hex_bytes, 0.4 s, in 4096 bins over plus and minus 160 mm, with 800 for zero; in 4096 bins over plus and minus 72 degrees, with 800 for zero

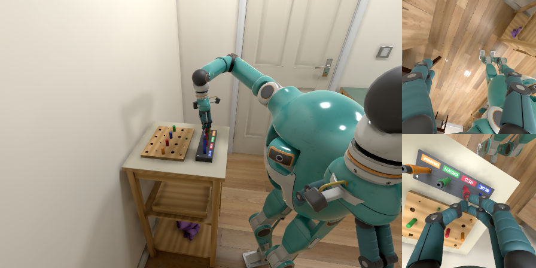R 16 527 860, 9 99 -6, 35 -9 -93, 0, tips 0 -10 145, 12 8 147, -12 3 146. L 203 322 187, 0 100 0, -26 0 97, 126, tips 0 75 145, 12 -74 147, -12 -74 147. Base. Camera 1525, 0 55 83, 100 1 0

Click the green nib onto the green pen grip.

7D17C571D800800800CAF80076D8008008957F28008C77FE800800800800800800000800800800800800800800800800800800800
